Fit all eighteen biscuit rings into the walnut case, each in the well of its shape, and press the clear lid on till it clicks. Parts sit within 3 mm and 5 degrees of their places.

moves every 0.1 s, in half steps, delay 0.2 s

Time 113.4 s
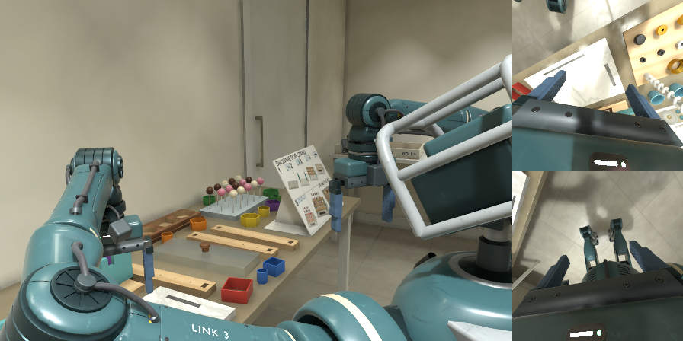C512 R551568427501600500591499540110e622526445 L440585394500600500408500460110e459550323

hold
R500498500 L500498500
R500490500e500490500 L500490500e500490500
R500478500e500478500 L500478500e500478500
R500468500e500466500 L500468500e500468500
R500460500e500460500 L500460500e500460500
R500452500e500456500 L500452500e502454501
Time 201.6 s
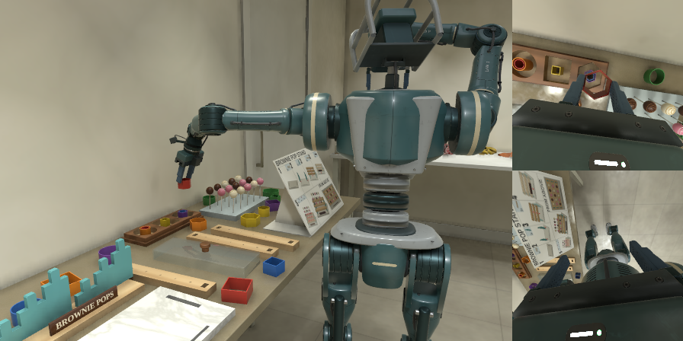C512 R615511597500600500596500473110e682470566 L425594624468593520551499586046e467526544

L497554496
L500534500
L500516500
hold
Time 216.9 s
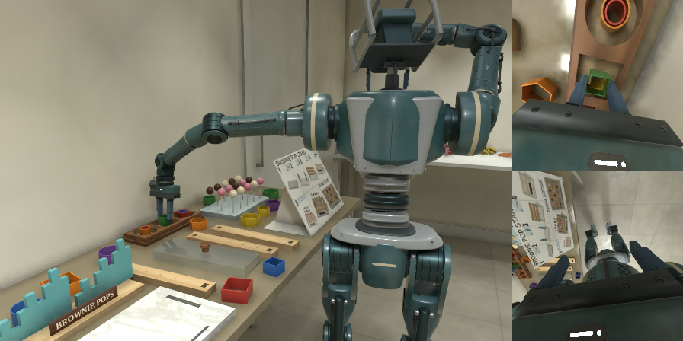C512 R615511597500600500596499473110e682470566 L412623598495599491412500548035e467534562

L500510500
L500508500
hold
L500502500
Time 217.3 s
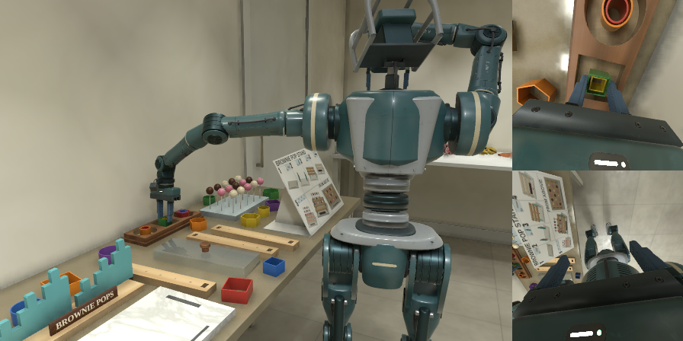C512 R615511597500600500596499473110e682470566 L412625598495599491412500548035e467534563

hold
hold
L500500500500500500510
L500500500500500500508
hold
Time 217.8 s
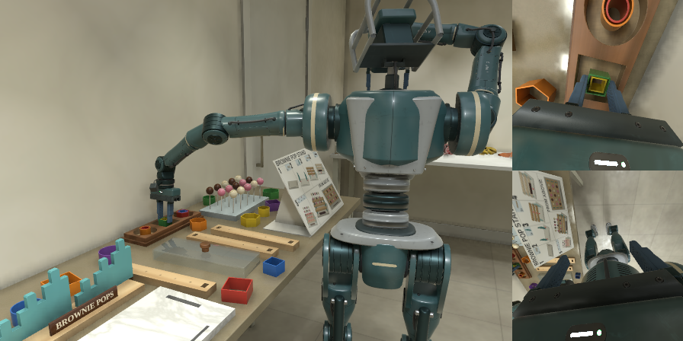C512 R615511597500600500596499473110e682470566 L412625598495599491412500548035e467534564

hold
L500498500
L500488500
L503474499
L505450498e495490460
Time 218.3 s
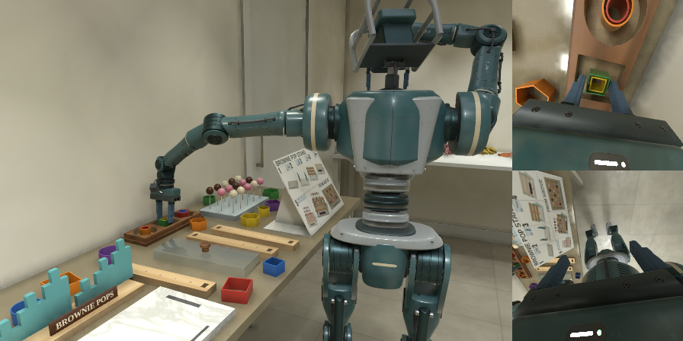C512 R615511597500600500596499473110e682470566 L412625598495599491412500548043e467534564

L512434499500502500525
L536432499497504501500
L563444499495508502500
L583464497494510504500
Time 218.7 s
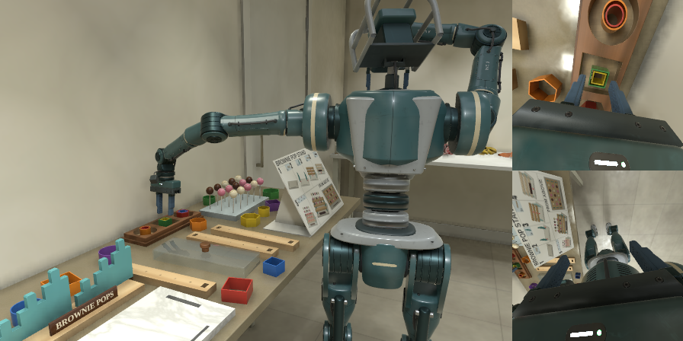C512 R615511597501600500596499473110e682470566 L413616598495599491412500548044e466532556

L592486497494510504500e506476450
L595510496494510504500e505486467
L588526497494510504500e502490486
L563540497495506502500e500498500
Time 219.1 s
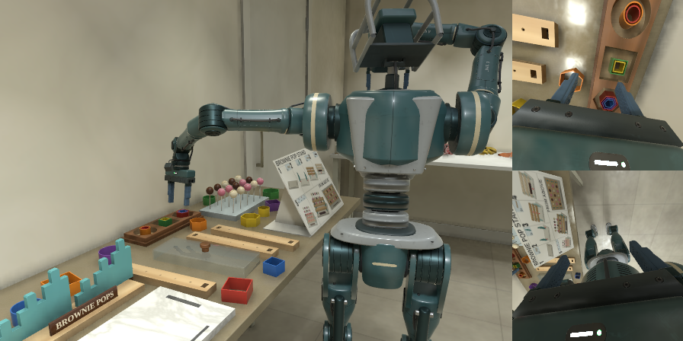C512 R615511597501600500596499473110e682470566 L428607598491599487416499553068e467525544

L540548499497504501500
L520542500
L507528499
L500514500
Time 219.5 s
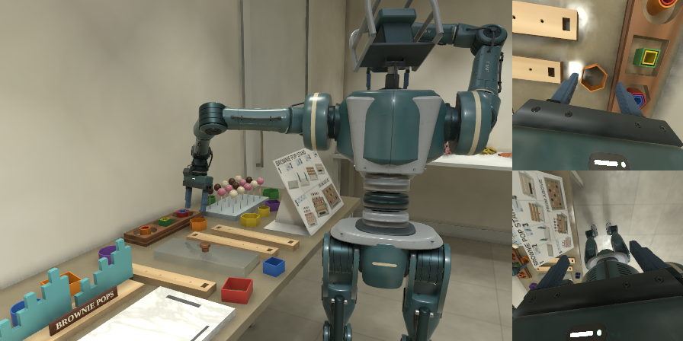C512 R615511597501600500596499473110e682470566 L442615597488598485418499558068e467524543

hold
L500500500
hold
hold
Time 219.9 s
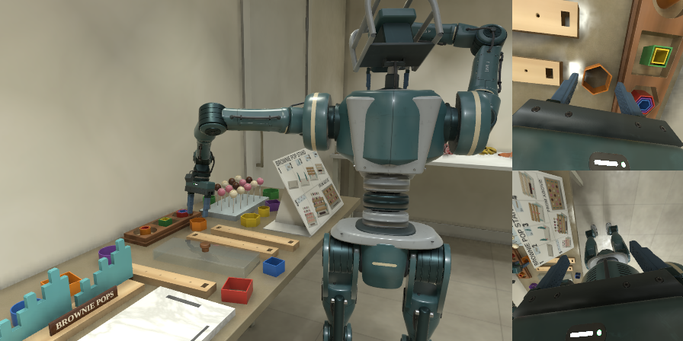C512 R615511597500600500596499473110e682470566 L443618597488598484418499558068e467525545

hold
L499506502
L501512503497502501500
L501520503
L500522500
L501522498
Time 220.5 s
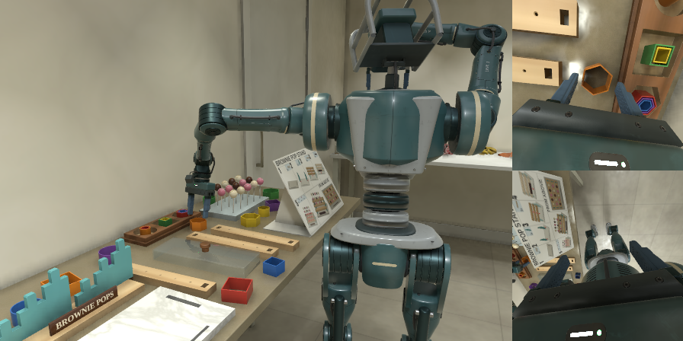C512 R615511597500600500596499473110e682470566 L443620598488598484419500559068e467525546

L500518500
L500514500
L500508500
L500504500
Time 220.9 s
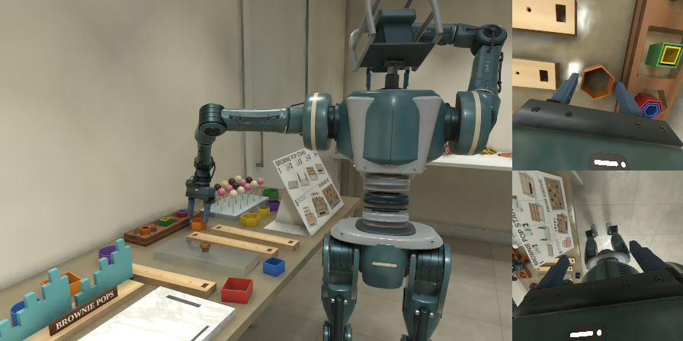C512 R615511597500600500596499473110e682470566 L443624598488598483419500559068e467526549

hold
hold
L500500500500500500485
hold
hold
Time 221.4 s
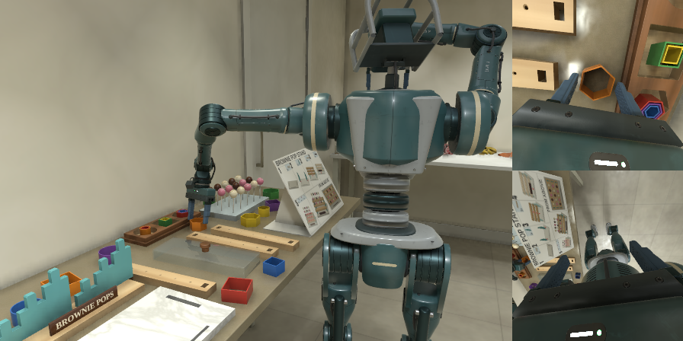C512 R615511597500600500596499473110e682470566 L443625598488598483419500559068e467526550

hold
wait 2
L500498500500500500496
L500486500
L499472502e501498483
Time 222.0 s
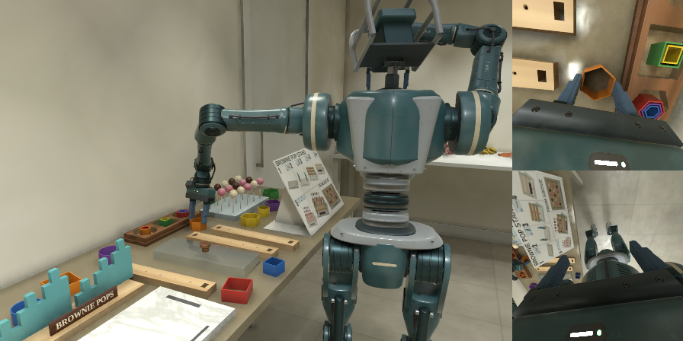C512 R615511597500600500596499473110e682470566 L443625598488598483419500559056e467526550

L493452510500506500500e502500477
L482438525500512500500e502498487
L463444545500522500500
L451462561500530500500
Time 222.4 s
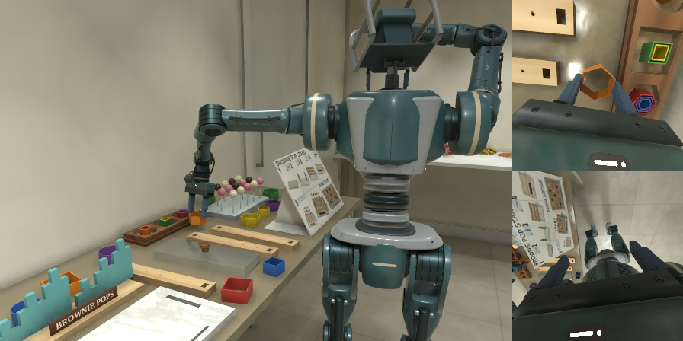C512 R615511597500600500596499473110e682470566 L442618599487598484421500561056e467526547

L444484571500534500500
L445496569500532500500
L451502561501530503500
L462506548501524503500
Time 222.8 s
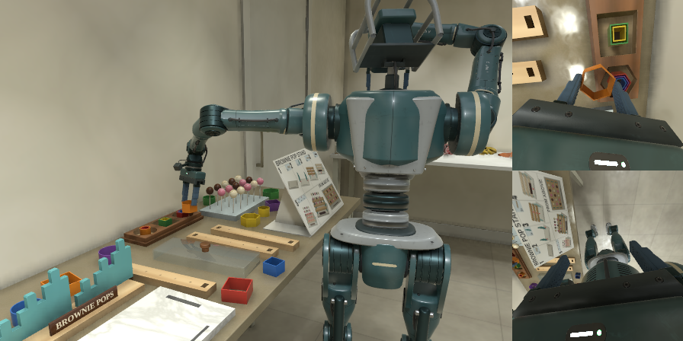C512 R615511597500600500596499473110e682470566 L432611611485598487435500576056e466527554

L474510532500516500500
L484510519500510500500
L491506509
hold
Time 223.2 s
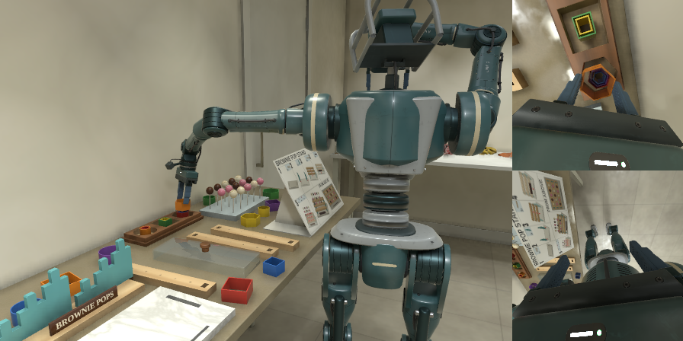C512 R615511597500600500596499473110e682470566 L425613620483598489447500585056e467529565

hold
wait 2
L500502500
L500506500
L500508500
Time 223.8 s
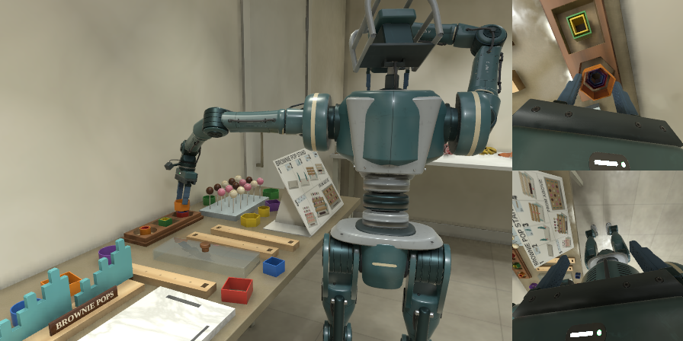C512 R615511597500600500596499473110e682470566 L424613621482598490448500585056e467529567

L500510500
L500510500
L502512501
L502512501
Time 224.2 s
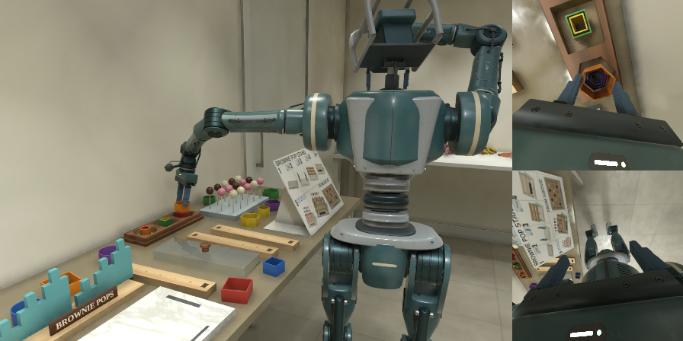C512 R615511597500600500596499473110e682470566 L424615621482598490448500585056e467529568

L500512500
L500510500
L500512500
L500512500
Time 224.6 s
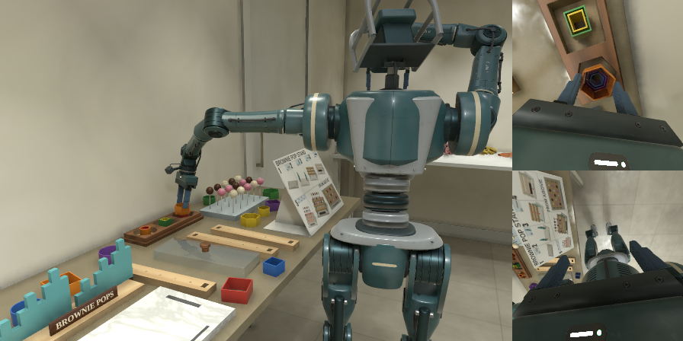C512 R615511597500600500596499473110e682470566 L424617621482598490448500585056e468530569

L500512500
L500510500
L500510500
L500512500
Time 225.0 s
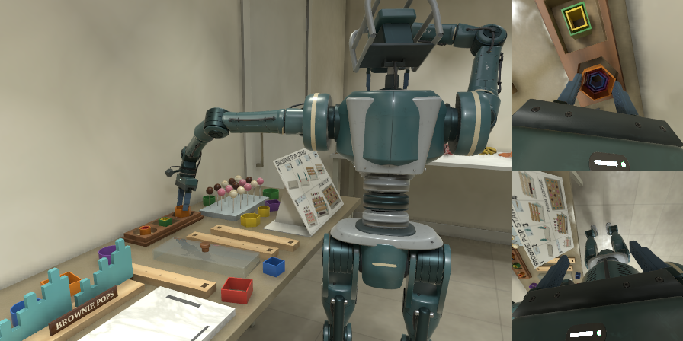C512 R615511597500600500596499473110e682470566 L424620621482598490448500585056e468530570

L500512500
L500512500
L500510500
L500510500
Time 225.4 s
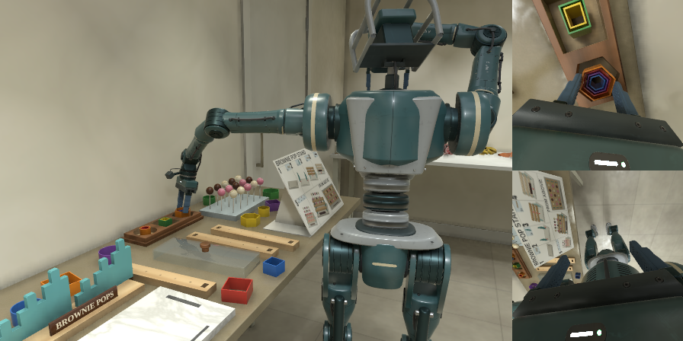C512 R615511597500600500596499473110e682470566 L424622621482598490448500585056e468531572

L500508500
hold
hold
hold
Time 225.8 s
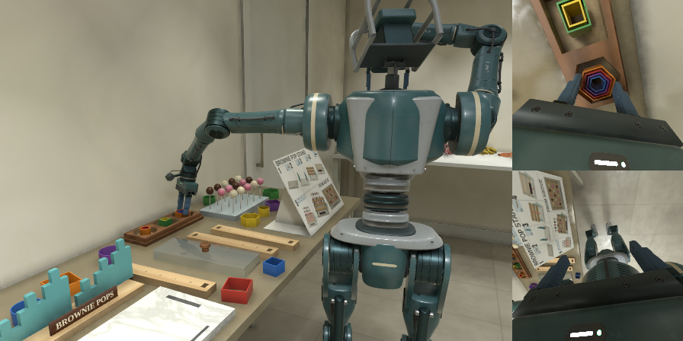C512 R615511597500600500596500473110e682470566 L424624621482598490448500585056e469531573

hold
L502502501500500500510
L502502501500500500508
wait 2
L500492500
